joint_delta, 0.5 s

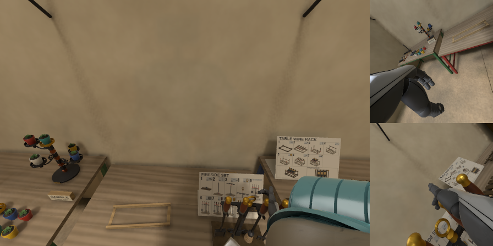R joints -37 32 -8 64 73 65 77, 183 -558 1063, 100 -5 -1, -5 -100 0, 0, tips 64 96 80, 23 80 105, 5 84 112. L joints -63 33 12 104 48 -8 -13, 95 419 983, 0 0 -100, -100 0 0, 49, tips 15 -15 124, 21 -79 126, 4 -79 125. Torso joints 627. Base. Head -41 33. Camera 79 -58 1706, 64 -55 -54, -65 -76 0

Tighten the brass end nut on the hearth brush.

R540583383350331580719500t500500500i500500500m500500500 L500501500499501501500500t500501500i500500500m500500500 B500500500 E500500
